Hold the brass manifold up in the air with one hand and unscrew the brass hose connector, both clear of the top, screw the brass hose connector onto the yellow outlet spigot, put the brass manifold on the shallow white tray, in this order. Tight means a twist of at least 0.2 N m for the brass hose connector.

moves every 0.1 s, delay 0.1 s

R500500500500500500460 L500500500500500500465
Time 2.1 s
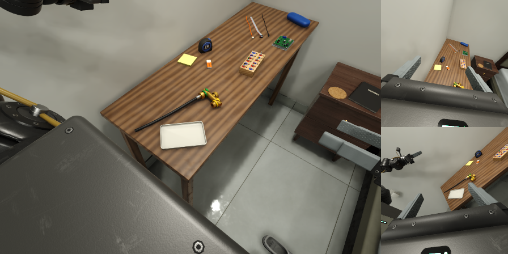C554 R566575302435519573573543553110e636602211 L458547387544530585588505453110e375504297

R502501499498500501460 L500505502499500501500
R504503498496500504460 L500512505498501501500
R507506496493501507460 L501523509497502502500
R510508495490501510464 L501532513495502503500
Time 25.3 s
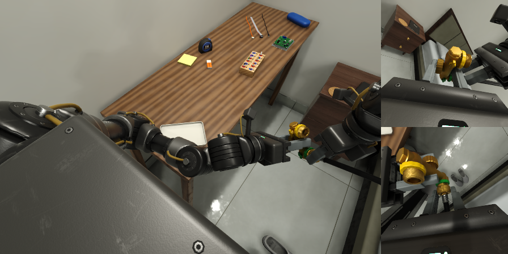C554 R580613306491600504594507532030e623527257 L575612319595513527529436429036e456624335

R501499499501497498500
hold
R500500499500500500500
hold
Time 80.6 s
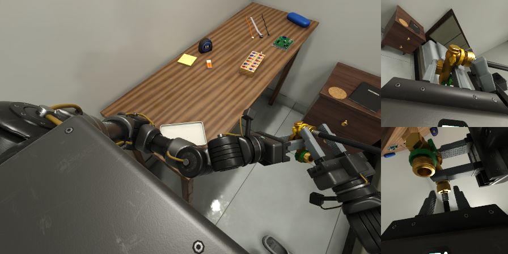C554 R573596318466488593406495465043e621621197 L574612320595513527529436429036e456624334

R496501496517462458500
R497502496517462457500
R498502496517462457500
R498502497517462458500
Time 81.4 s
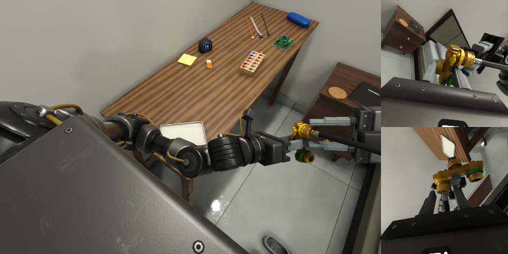C554 R571598315412542522522578441043e641566234 L574612320595513527529436429036e456624334

R502503498518462457500
R503503499517463456500
R503503500518462456500
R503503501517463458500
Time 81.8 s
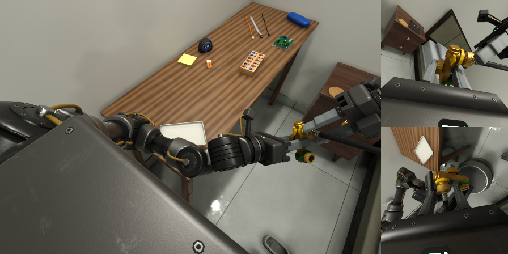C554 R572600315444583500582556486043e629534253 L575612320595513527529436429036e456624334

R503503502514469465500e458454520
R502502502510478474460
R502501501506488486460
R500500500502496496460
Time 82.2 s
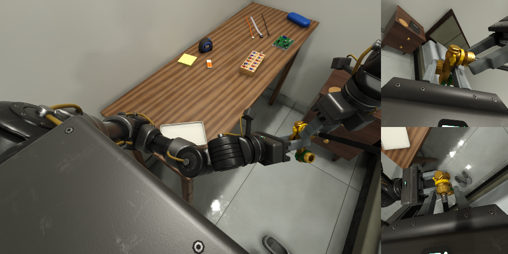C554 R574601315488599504594510532043e614515261 L575612320595513527529436429036e457624334

R500500500499503504462
R499500500497508508500
R497500499494513514500
R496499499492518520500
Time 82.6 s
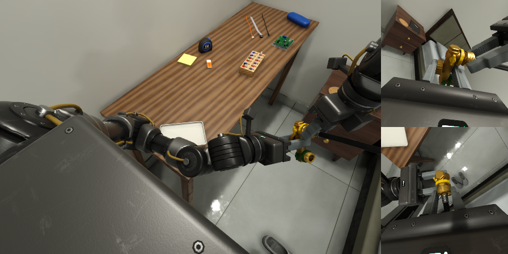C554 R573601315487599504594511532030e614515261 L575612320595513527529436429036e456624335

R496499499489523526500
R496499500487527530500
R496498500486528532500
R496498500487528532500
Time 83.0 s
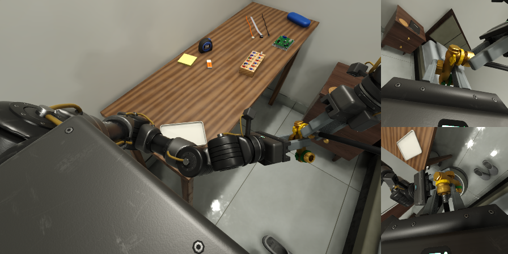C554 R572600315456590499590544499030e624527257 L574612320595513527529436429036e456624334

R496497500486529533500
R497497501486530534500
R498497501486529534500
R499497501487529533500
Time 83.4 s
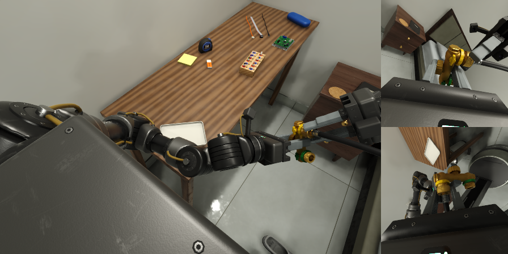C554 R571599316422562509553573457030e637550245 L574612320595513527529436429036e456624335

R498497502486529533500
R499497502486529533500
R499497502486529533500
R501497502486529533500e489561451
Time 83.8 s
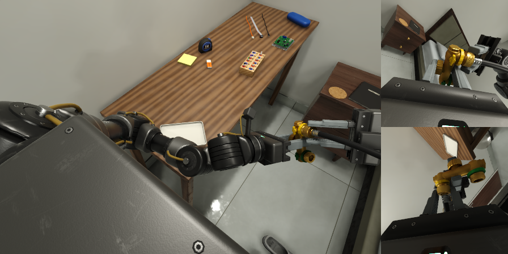C554 R570598316410527535496574432030e641579227 L574612320595514527529436429036e456624335

R501498502486529533500
R501497503486529533500
R501498503486529533500
R502499502486529533500
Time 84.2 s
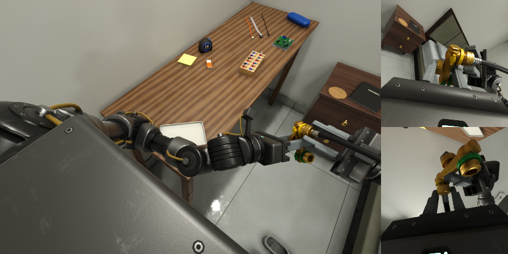C554 R571598317426499567440545434030e635602208 L574612320596513526529436429036e456624335

R502499502486529533500
R502500502486529533500
R502500502487528533500
R501500501487527532500
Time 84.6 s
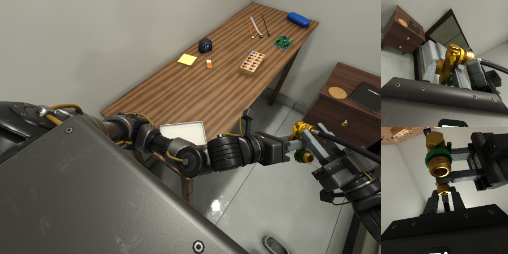C554 R572597318463489592407498463030e621621198 L574612320596513527528436429036e456624334

R501500501489524529500e441538511
R501500501490520524500
R501501501493515518500
R501500501495511513500
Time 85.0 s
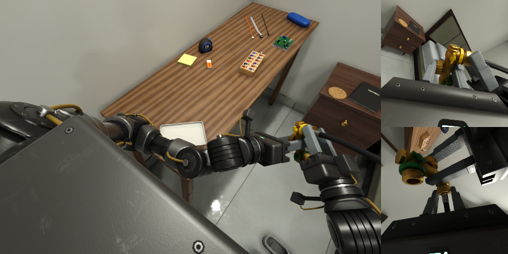C554 R574598319500498600410457499030e598636200 L574612319595513527529436429036e456625334

R500500500497506507500
R499499500
hold
hold
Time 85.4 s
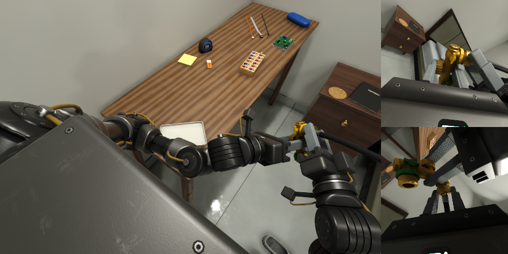C554 R575598319511504599416447511030e585641204 L575612319595513527529436429036e456624334

hold
hold
R500500500500499499513
R501500501501498498500
R502499500503495494500
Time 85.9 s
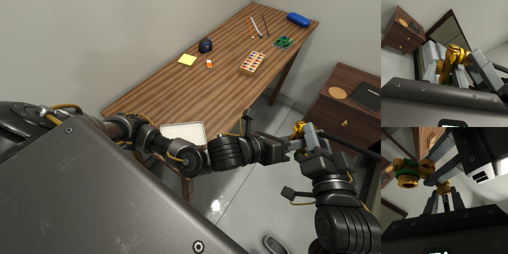C554 R574598319510504599416447511030e585641204 L574612320595513527529436429036e456625334

R501498499505491489500
R499497498507484482500
R498497498510478476500
R497497497513471468500
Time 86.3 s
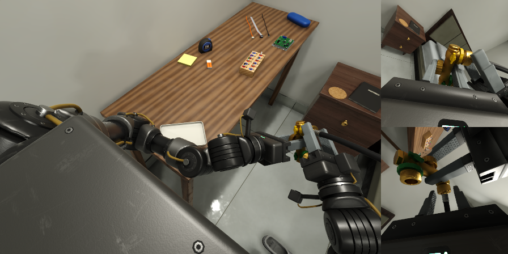C554 R575597319499497600409460497043e600635200 L575612320595513527529436429036e456624334

R496498496516465462500
R496499496517462458500
R497501496517462458500
R497502497517462458500
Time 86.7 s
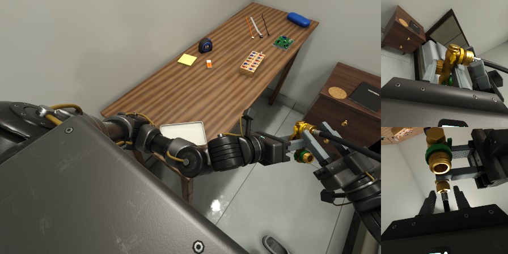C554 R573596318452489587412511453043e626615199 L574612320595513527529436429036e456624334

R497502497517462458500
R498501497518462458500
R498501496518462458500
R499501496518462457500
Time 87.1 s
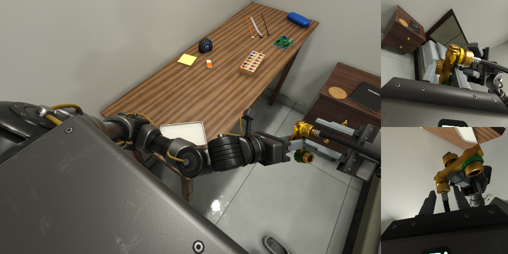C554 R572598316415511552465562430043e640592216 L574612320595513527529436429036e456625334

R499502497517462456500e497403566
R500502498517462457500
R501502498518462457500
R502503498518462457500
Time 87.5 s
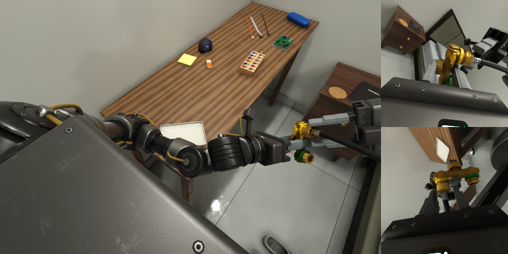C554 R572599315416553515540577449043e640557240 L575612320595513527529436429036e456624334

R503503499518462456500
R503504500518462456500
R503504502517463458500
R502503503514469465500
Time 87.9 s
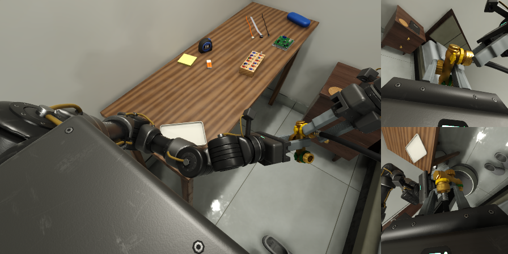C554 R573600315456590499590544501043e625527256 L575612320595513527529436429036e456624334

R502501503511478474460
R501501502506488486460
R501500500502497496460
R499500499498503503466
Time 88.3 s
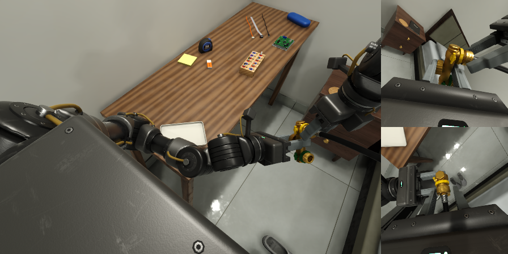C554 R574601316492599506593506535034e613515262 L575612320595513527529436429036e456624334

R499500499496507508500
R497500499494513514500
R496499499492518520500
R496499499489523526500
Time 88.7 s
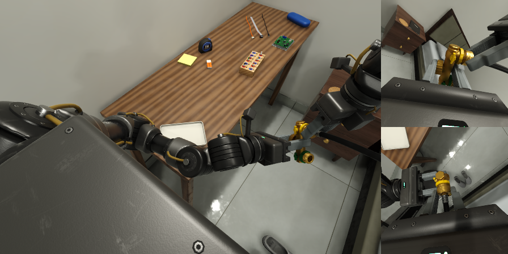C554 R574601316482598502595516526031e616518261 L575612320595513527529436429036e456624334

R496499499487526530500
R496499500487529532500
R496498500486529533500
R496497500486529533500
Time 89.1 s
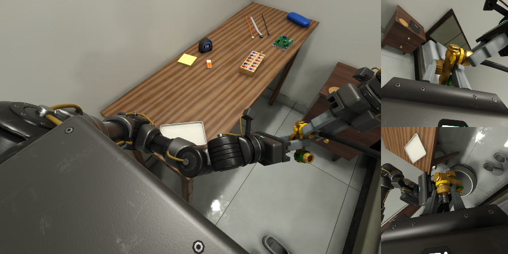C554 R572600316447585500584553489030e627533255 L574612320595513527529436429036e456624334

R497497501486529533500
R497497501486529533500
R498497501486529533500
R498497501486529533500e511569452
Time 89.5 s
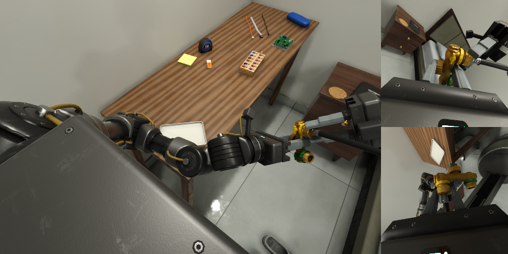C554 R571600316417554515540576449030e639558241 L574612320595513527529436429036e456624335

R499497502486529533500
R499497502486529534500
R500497502486529533500
R501498502486529533500
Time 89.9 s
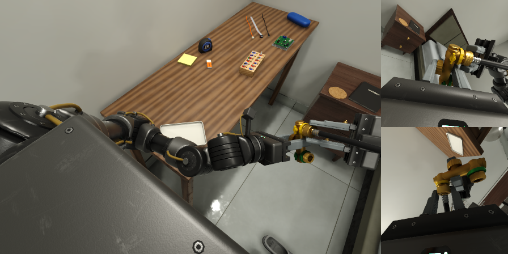C554 R571598317412519543481569430030e641585222 L574612320595513527529436429036e456624335

R501498503486529533500
R501498503486529533500
R502498502486528533500
R502499502487528533500
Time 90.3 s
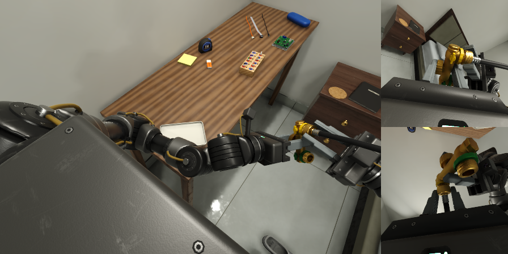C554 R572598318434495575428534439030e632608205 L574612320595513527529436429036e456624335

R502499502487528533500e461541485
R502499501487526531500
R501499501489524528500
R500500501491520525500
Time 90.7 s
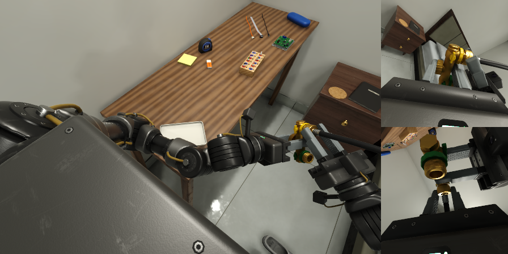C554 R573597319472490596405488471030e617624197 L574612320595513527529436429036e456625334

R500500500492518521500
R500500500493514517500
R500500500494511514500
R500500501496509511500
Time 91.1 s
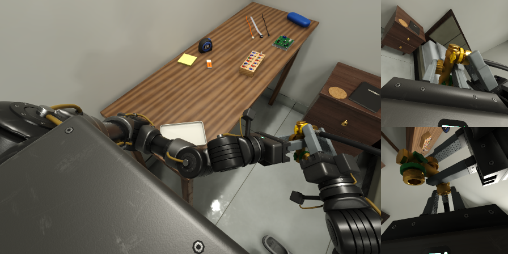C554 R574598319501498600410457500030e597637200 L574612319595513527529436429036e456625334

R500500501497506508500
R499499500499503504500
R499499500
hold
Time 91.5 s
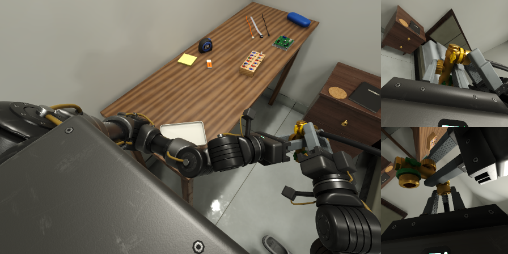C554 R575598319511504599416447511030e585641204 L575612320595513527529436429036e456625334

hold
hold
R500499500500499499513
R502499500501498498500
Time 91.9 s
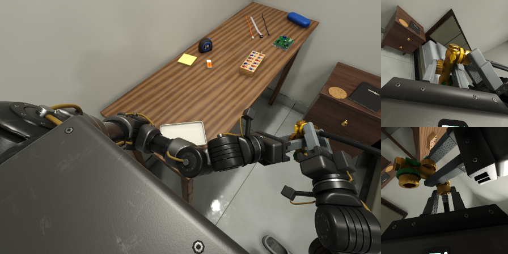C554 R575598319511504599416447511030e584641204 L574612320595513527529436429036e456624334

R502498499503495495500
R501497498505491490500
R500496497507484482500
R499496497510478475500
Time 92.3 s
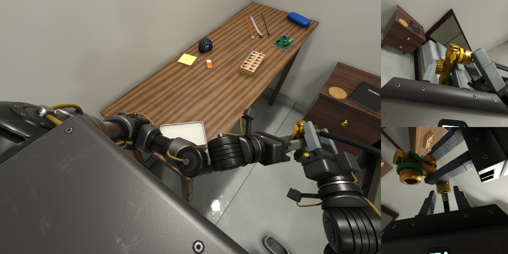C554 R575597319502498600410456501043e594638202 L575612320595513527529436429036e456624334

R497498498513471468500
R495500498515466463500
R495501497517463459500
R496502497516463460500
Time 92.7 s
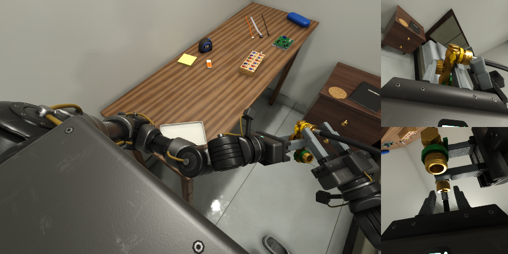C554 R574596318460489591408502460043e620622197 L574612320595513527529436429036e456624335

R497503499514469466500
R497504502510477475460
R497503502505487486460
R498500501501496496460
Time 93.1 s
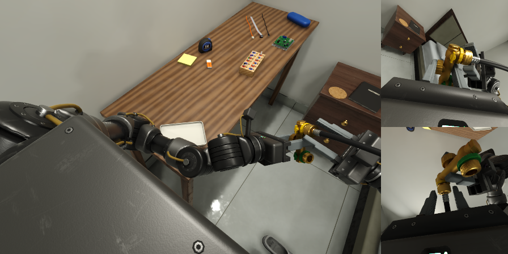C554 R573598318426499568439544434033e634604207 L575612320595513527529436429036e456624334

R499499500499502503500
R499499500498506507500
R499499500495511512500e491515486
R499499501493515516500
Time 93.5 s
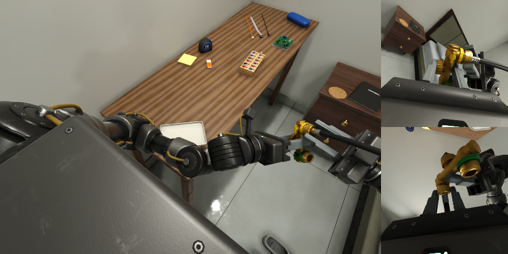C554 R572598318429497570435540436030e634604207 L574612320595513527529436429036e456624334

R499499501493516518500
R500499501493515518500
R501499501493513516500
R501499501494511514500
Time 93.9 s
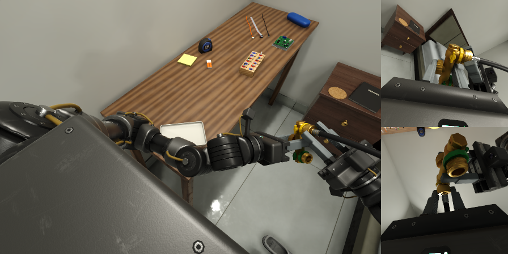C554 R573598319447490584416517449030e628613201 L574612320595513527529436429036e456624335

R501499501496508511500
R500500501497506508500
hold
R499500500499502502500
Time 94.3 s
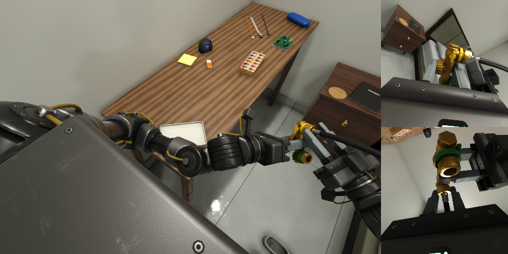C554 R573598319458489590409504458030e624618198 L574612320595514527529436429036e456624335

hold
hold
R499500500500500501514
hold
hold
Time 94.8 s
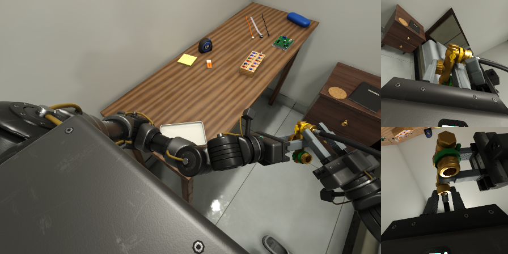C554 R574598319458489590409503458030e623619198 L574612320595514526529436429036e456624335

hold
R500500499
R502502494
R506505487500500500506
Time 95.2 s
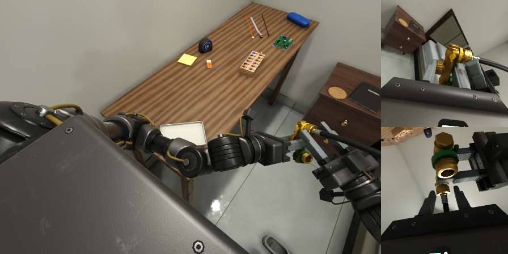C554 R573598319458489590409503458044e623619198 L575612320595513527529436429036e456624334

R510510478
R516513472500500500510 L500499499
R528514470 L501498495497503499500
R540513473500500500510 L503497491493506499500
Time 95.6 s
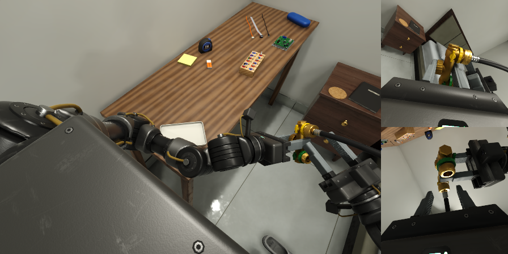C554 R577601311458489590409502458060e624617189 L575612320595513527529436429036e456624334

R549512477 L506495485488510499500e502475527
R552511481 L507494480484513499500
R554510482 L506495477479517501500
R552510483 L503499476475518504500
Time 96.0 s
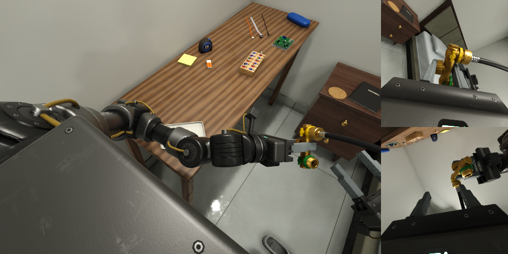C554 R595606302458489590409502458070e629609175 L577611314598514513520426436036e457617343

R546508485 L495507482473516511500
R539507487 L487514489473512517500
R529505490 L481516498475508521500
R520504493 L477516504476504523500e498450525
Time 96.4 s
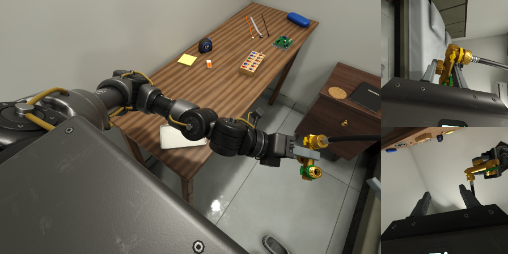C554 R614610296458489590409502458070e632603170 L575613307596526486519409462036e457600356

R511502497 L473512513478498525500e497447523
Re503497500 L470508520480493527500e495447519
L467504524482490528500
L466503526483488528500
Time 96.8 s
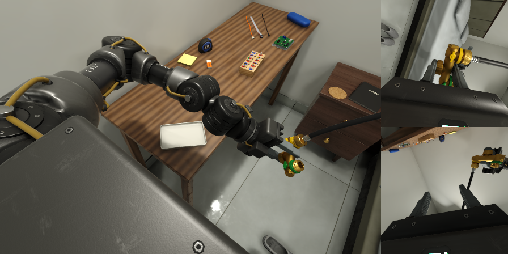C554 R620611294458489590409502458070e633601169 L565618311583550475549413491036e455580364

L464503529485485527500
L463503531486483525500
L462502533489479524500
L460501535490476523500
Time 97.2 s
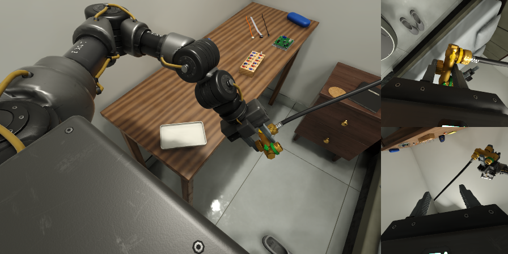C554 R620611294458489590409502458070e633601169 L551620321566571476575437520036e451564368

L460501535492475523500e488469502
L460502535492476522500e489472501
L459501535493475522500
L459501533494473520500
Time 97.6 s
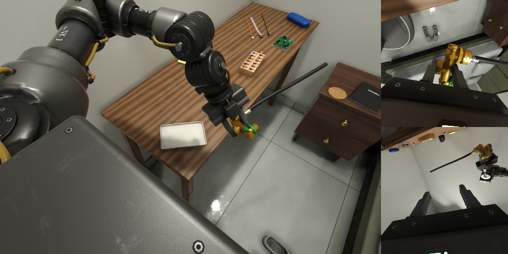C554 R620611294458489590409502458070e633601169 L536621335547587484578467553036e447553369

L458500531496471518500
L458500529498470516500
L458500527499470515500e491482496
L458500526500469515500e492473496
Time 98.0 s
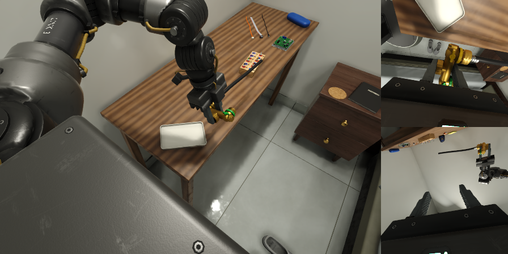C554 R620611294458489590409502458070e633601169 L519622347528596492557489581036e442547368

L458500526500469515500e494467495
R500499499 L459501525500470514500e495472495
L461511522500471514500e498486498
L466523517500475512500e503500500
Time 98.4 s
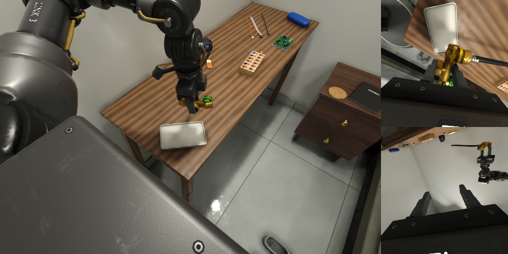C554 R620611294458489590409502458070e633601169 L502622357510599500520498598036e438536366

L478533508500484508500
L490537501
L498532496
L500523496
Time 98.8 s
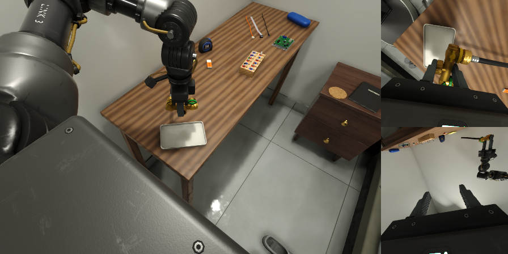C554 R620611294459489590409502459070e633601169 L493634361498600500496500600036e439539367

L501511497501500500500
L500503499
hold
hold
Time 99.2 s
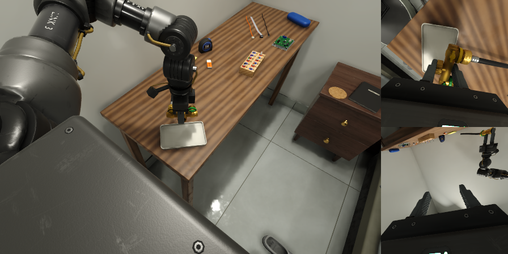C554 R620611294458489590409502458070e633601169 L493640360498600500496500600036e441544368

hold
L500504498
L500509497501500501500
L501516494501500502500
L501520493501500502500
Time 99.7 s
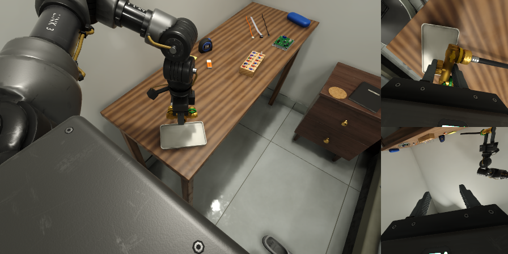C554 R620611294458489590409502458070e633601169 L493642360498600501496499600036e442545368

L501522491
L500522489e511513501
L500519489
L500517490500500500500
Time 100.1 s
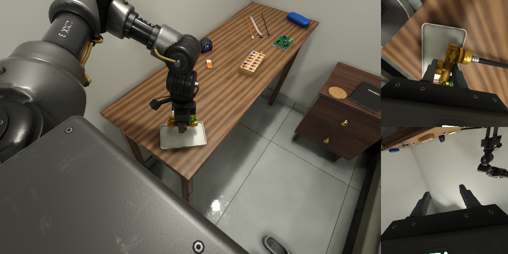C554 R620611294458489590409502458070e633601169 L493651356496600501496499600036e446550369

L501514493
L500512494
L500508496
L500506497
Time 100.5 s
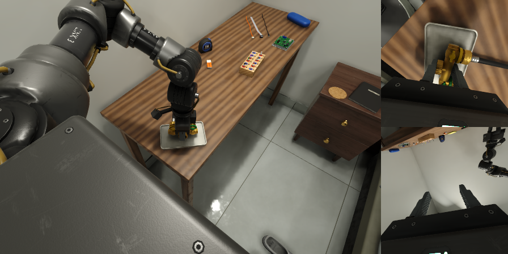C554 R620611294458489590409502458070e633601169 L493658353496600501496499600036e448555369

hold
hold
hold
L500501500500500500514
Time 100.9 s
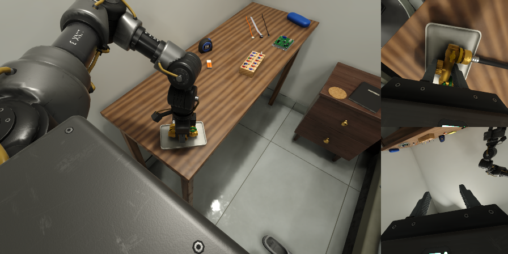C554 R620611294458489590409502458070e633601169 L493659353496600501496499600036e449556369

hold
hold
hold
L500499499
L500494499
